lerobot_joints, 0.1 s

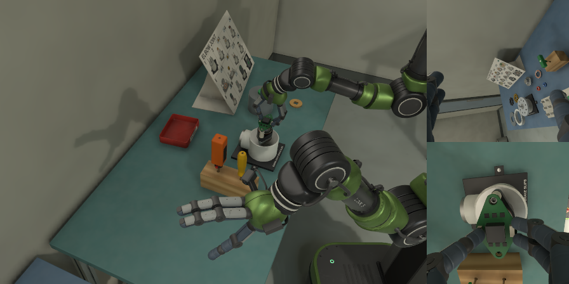R joints 4 -4 113 -15 -66 -159, 509 -282 999, 8 -4 -100, -91 41 -9, 33, tips 0 -25 145, 12 25 147, -12 26 147. L joints 15 30 111 0 -109 0, 717 391 1312, 92 25 -32, -31 -8 -95, 126, tips 0 75 145, 12 -74 147, -12 -74 147. Torso joints 777. Base. Camera 698 749 1888, 0 -72 -70, -100 -1 0
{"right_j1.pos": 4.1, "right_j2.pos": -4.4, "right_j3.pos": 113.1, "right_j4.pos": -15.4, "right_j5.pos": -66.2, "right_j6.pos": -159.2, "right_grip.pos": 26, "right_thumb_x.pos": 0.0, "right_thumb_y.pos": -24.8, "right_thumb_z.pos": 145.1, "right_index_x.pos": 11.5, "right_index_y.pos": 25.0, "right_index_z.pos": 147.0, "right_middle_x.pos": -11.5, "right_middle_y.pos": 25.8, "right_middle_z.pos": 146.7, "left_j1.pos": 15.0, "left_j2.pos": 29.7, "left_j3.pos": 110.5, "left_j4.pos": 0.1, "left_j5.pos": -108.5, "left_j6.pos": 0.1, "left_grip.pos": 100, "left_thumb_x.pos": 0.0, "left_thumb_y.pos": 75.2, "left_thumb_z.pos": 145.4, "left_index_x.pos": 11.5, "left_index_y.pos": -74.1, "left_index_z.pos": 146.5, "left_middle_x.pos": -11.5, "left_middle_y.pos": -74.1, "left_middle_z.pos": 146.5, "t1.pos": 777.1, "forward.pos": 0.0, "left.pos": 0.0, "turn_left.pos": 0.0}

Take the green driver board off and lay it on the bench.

{"right_j1.pos": 4.1, "right_j2.pos": -4.1, "right_j3.pos": 113.9, "right_j4.pos": -15.3, "right_j5.pos": -67.3, "right_j6.pos": -159.5, "right_grip.pos": 14, "right_thumb_x.pos": 0.0, "right_thumb_y.pos": -7.2, "right_thumb_z.pos": 139.1, "right_index_x.pos": 11.5, "right_index_y.pos": 11.0, "right_index_z.pos": 142.5, "right_middle_x.pos": -11.5, "right_middle_y.pos": 11.7, "right_middle_z.pos": 142.2, "left_j1.pos": 15.0, "left_j2.pos": 29.7, "left_j3.pos": 110.6, "left_j4.pos": 0.1, "left_j5.pos": -108.5, "left_j6.pos": 0.1, "left_grip.pos": 100, "left_thumb_x.pos": 0.0, "left_thumb_y.pos": 75.2, "left_thumb_z.pos": 145.4, "left_index_x.pos": 11.5, "left_index_y.pos": -74.1, "left_index_z.pos": 146.5, "left_middle_x.pos": -11.5, "left_middle_y.pos": -74.1, "left_middle_z.pos": 146.5, "t1.pos": 777.1, "forward.pos": 0.1, "left.pos": 0.1, "turn_left.pos": 0.0}
